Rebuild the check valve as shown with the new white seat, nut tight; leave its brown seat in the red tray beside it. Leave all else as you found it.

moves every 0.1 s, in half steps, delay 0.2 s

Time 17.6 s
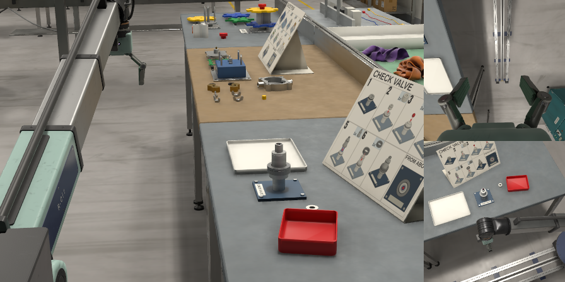C517 R438597688500600500400500494096e436548664

hold
B504500500
B516500500
B532500500
B546500500
B555501500
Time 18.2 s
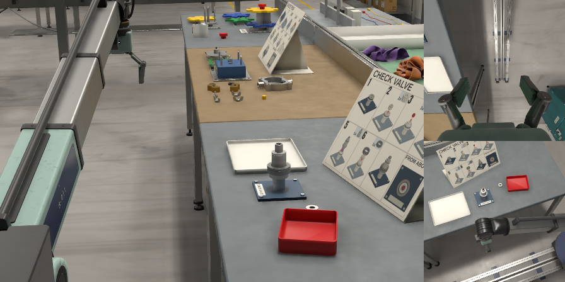C517 R438596691500600500400500494096e436548667

B558501500
B557500500
B551500500
B541501500
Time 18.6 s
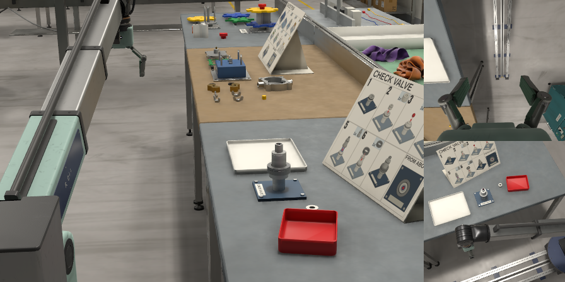C517 R436597715500600500400500494096e435548688

B527500500
hold
hold
hold
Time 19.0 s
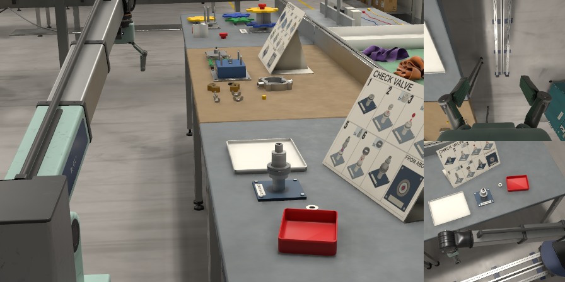C517 R435597731500600500400500494096e433548707

hold
hold
hold
R512502492500506500500
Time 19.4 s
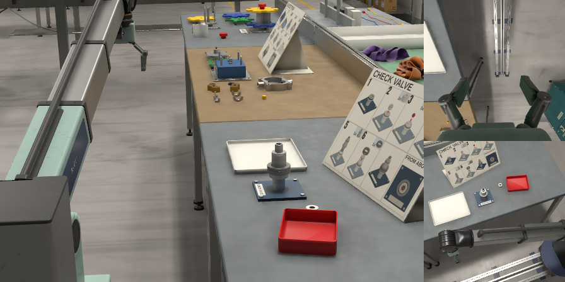C517 R435597730500600500400500494096e434548706

R530506481500512500500
R560512463500524500500
R585516447500534500500
R603520436500542500500
R612520431500546500500
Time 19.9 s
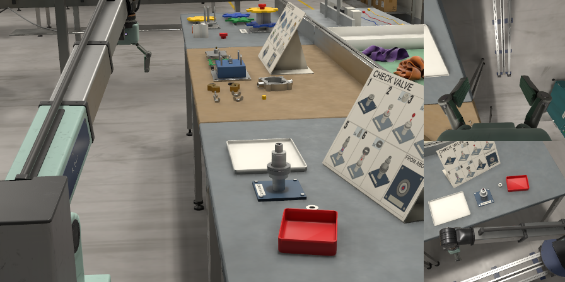C517 R439598727500600500400500499096e437549704

R615520428500548500500
R618522428500548500500
R619522427500548500500
R619522427499548499500
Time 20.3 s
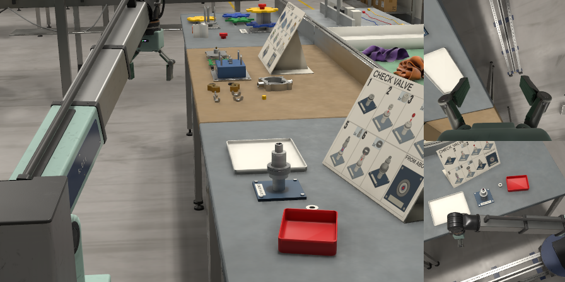C517 R457601717500600500403500524096e453552693

R616522427499548499500
R616522427499548499500
R616522427500548500500
R618522428500548500500
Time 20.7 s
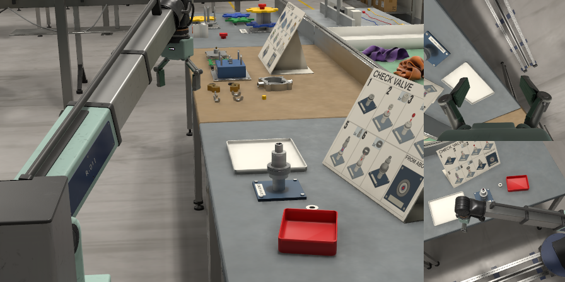C517 R476604705500600500413500550096e470556682

R618522428500548500500
R618522428499548499500
R616520427499548499500
R616520427499548499500
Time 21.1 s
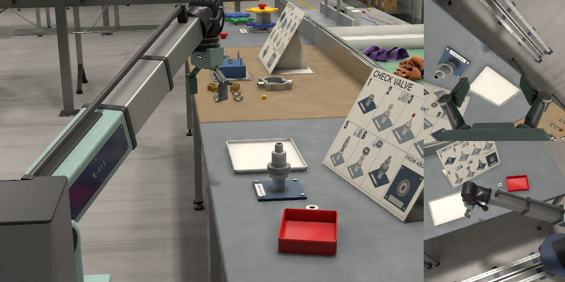C517 R496608693499600500430499572096e487559671

R615520428500548500500
R611522433500548500500
R597522439501548499500
R584522449500546497500
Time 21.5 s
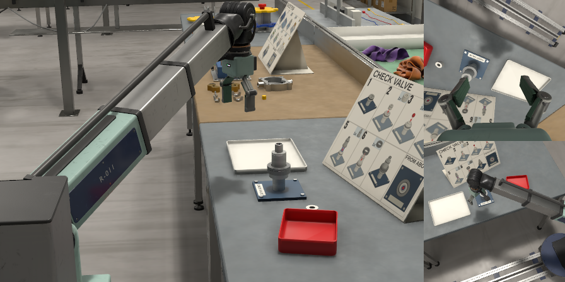C517 R515612681500600500452500588096e503563660

R575532452499538499500
R573540455499526499500
R558548466500514500500
R537544477
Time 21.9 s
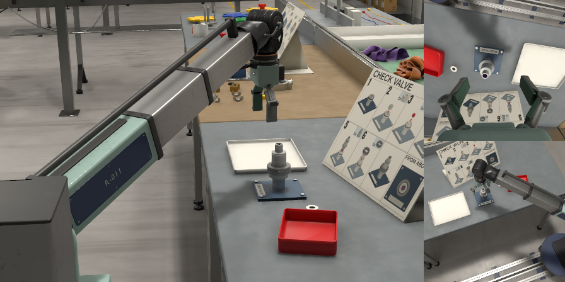C517 R530615672500600500477500597096e516566652

R518532489500502500500
hold
hold
hold
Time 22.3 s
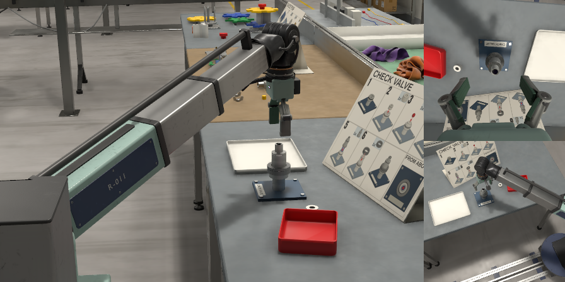C517 R538623667500600500483500599096e523572648

R499514501500500500476
R497532503
R496564504
R496588504
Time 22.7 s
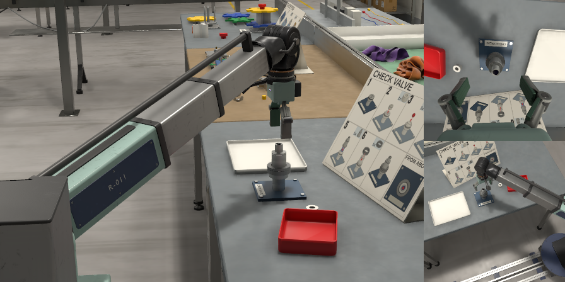C517 R538624667500600500483500599095e523573648

R497598503
R499588501
R499568501
R500548500
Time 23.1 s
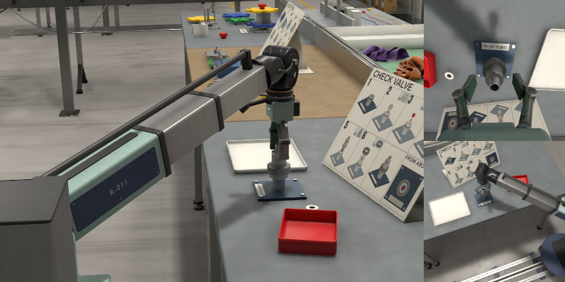C517 R537638667500600500483500599072e523584648

R499528499
hold
hold
hold
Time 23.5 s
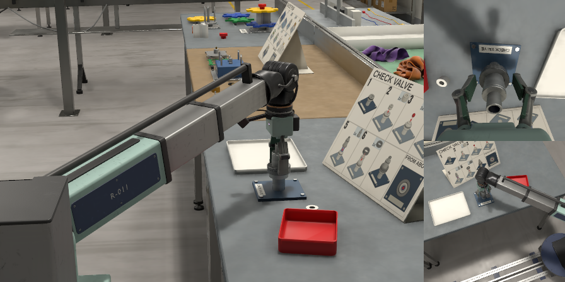C517 R537646667500600500483500599072e522592648

hold
R500500500500500500460
R500500500500500500460
R500500500500500500460
R500500500500500500460
R500500500500500500490
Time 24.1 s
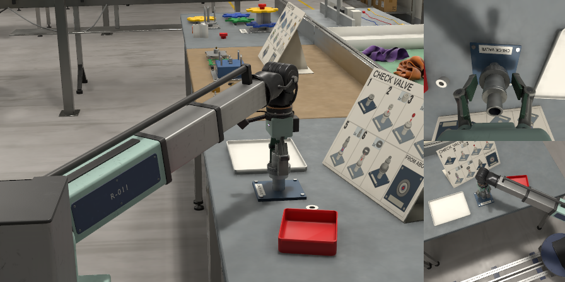C517 R537646667500600500483500599061e522593648

R500500500500500500490
R500500500500478500490
R500500500500436500500
R500500500500396500500
R500500500499374499500
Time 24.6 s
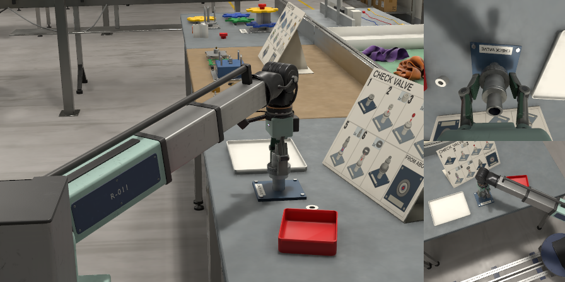C517 R537646667500600500478500598057e522593648

R500500500499366499500
R500500500500364500500
R500500500500364500500
R500500500500364500500
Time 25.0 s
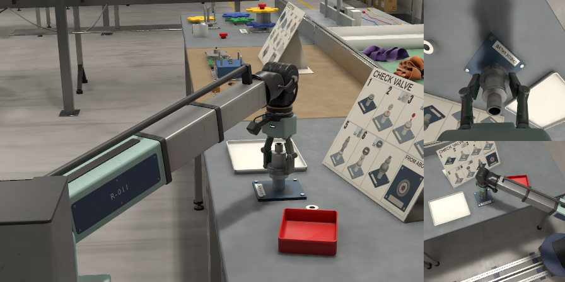C517 R537646667500600500421500561057e522593648

R500500500501364499500
R500500500501364499500
R500500500501364499500
R500500500500364500500
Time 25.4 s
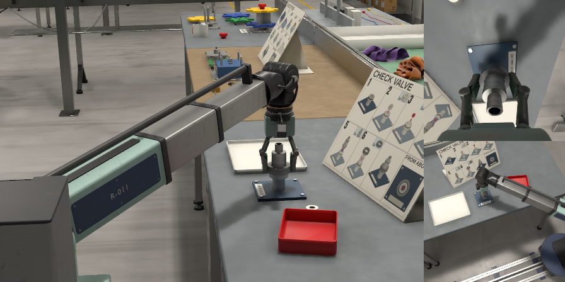C517 R537646667500600500401500489057e522593648

R500500500500364500500
R499500501501366499500
R499500501501366499500
R500500500500364500500
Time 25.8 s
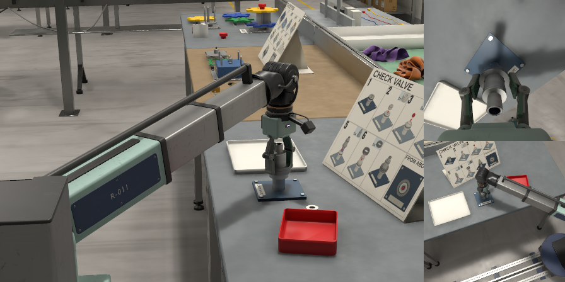C517 R537646667500600500436500423057e522593648

R500500500500364500500
R500500500500364500500
R500500500500376500500
R500500500500396500500
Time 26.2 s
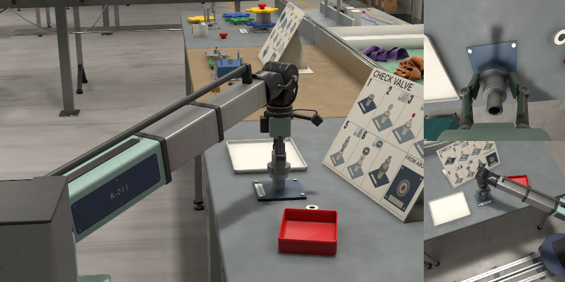C517 R537646667500600500508500400057e522593648

R500500500500426500510
hold
hold
hold
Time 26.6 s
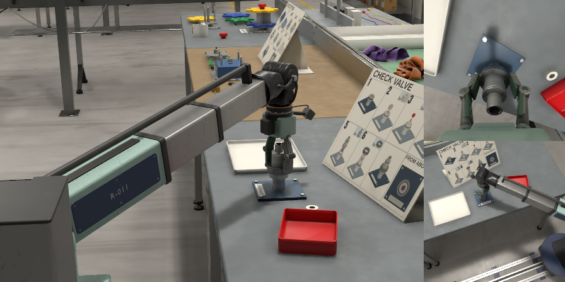C517 R537646667500600500560500420064e522593648

hold
hold
R500500500500546500500
R500500500500592500500
R500500500500628500500
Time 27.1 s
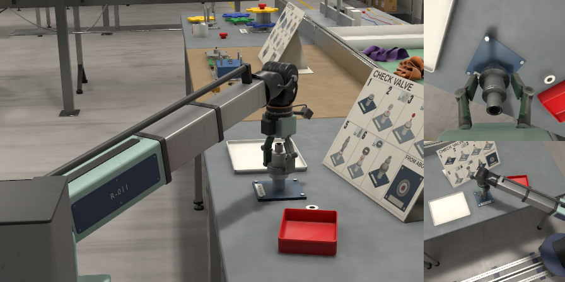C517 R537646667500600500563500422067e522593648

R500500500500642500500
R500500500500646500500
R500500500500646500500
R500500500500646500500
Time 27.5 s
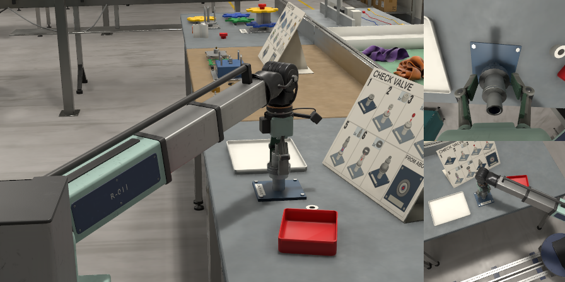C517 R537646667500600500509500400067e522593648

R500500500500646500500
R500500500500646500500
R500500500500646500500
R500500500500646500500
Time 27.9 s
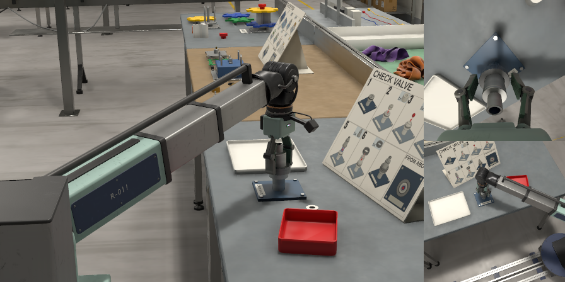C517 R537646667500600500432500426067e522593648

R500500500500648500500
R500500500500648500500
R500500500500646500500
R500500500500646500500
